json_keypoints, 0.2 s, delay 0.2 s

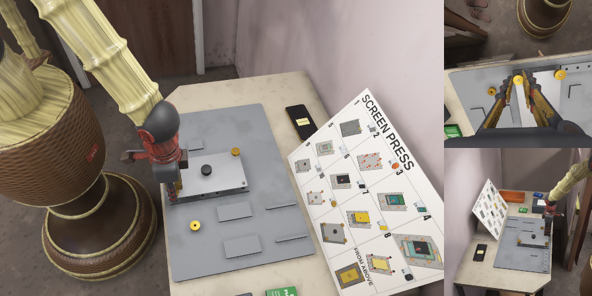R 520 -111 63, -1 0 -100, -34 94 0, 23. Base. Camera 716 -440 779, -12 56 -82, 97 24 2
{"arm": {"points": [520.4, -110.2, 182.7, 527.1, -131.2, 62.8, 512.4, -90.5, 62.6]}, "base": [0.0, 0.0, 0.000]}

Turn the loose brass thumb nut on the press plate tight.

{"arm": {"points": [519.8, -110.4, 183.0, 511.3, -125.6, 63.1, 527.6, -96.1, 63.0]}, "base": [0.1, 0.0, 0.000]}
